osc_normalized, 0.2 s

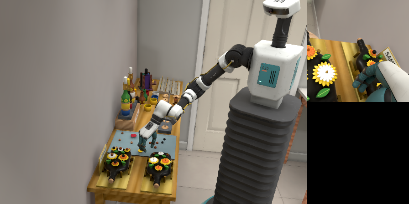R 412 -447 96, 0 0 -100, 96 -29 0, 36, tips 15 22 124, 23 73 125, 6 73 125, -10 41 66, -22 39 60. Base. Camera 1440 234 977, -75 -48 -45, -55 83 4

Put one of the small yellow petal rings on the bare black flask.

[-0.129, -0.211, -0.082, -0.001, 0.000, 0.151, 0.23, 0.000, 0.000, 0.000, 0.000, 0.000, 0.000, 0.000, 0.000, 0.000, 0.000, 0.000, 0.000, 0.000, 0.000, 0.000, 0.000, 0.000, 0.000]
